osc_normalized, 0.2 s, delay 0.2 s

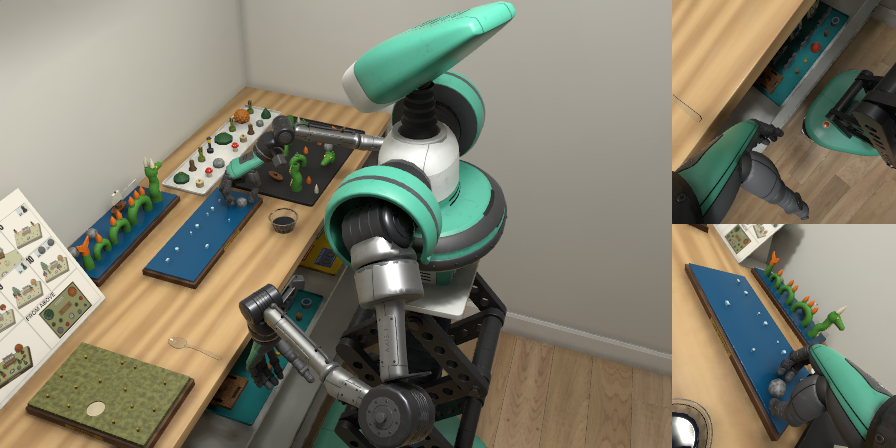R 514 -164 41, 7 4 -100, 86 51 8, 34, tips 16 22 124, 24 72 126, 6 69 125, -10 42 57, -22 41 52. L 181 268 -28, -61 10 -78, -74 26 61, 96, tips 15 12 123, 21 -106 124, 4 -106 125, -13 -107 122, -28 -104 102. Base. Camera -190 1032 1035, 27 -74 -62, -94 -35 1

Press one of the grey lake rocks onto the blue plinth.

[-0.005, -0.018, 0.102, 0.000, 0.000, 0.000, 0.27, 0.001, 0.016, 0.000, 0.000, 0.000, 0.000, 0.000, 0.000, 0.000, 0.000, -0.002, 0.015, 0.004, -0.007, 0.014, 0.000, 0.000, 0.000, 0.000, 0.000, 0.000, -1.00, 0.000, 0.000, 0.000, 0.000, 0.000, 0.000, 0.000, 0.000, 0.000, 0.000, 0.000, 0.000, 0.000, 0.000, 0.000, 0.000, 0.000, 0.000]
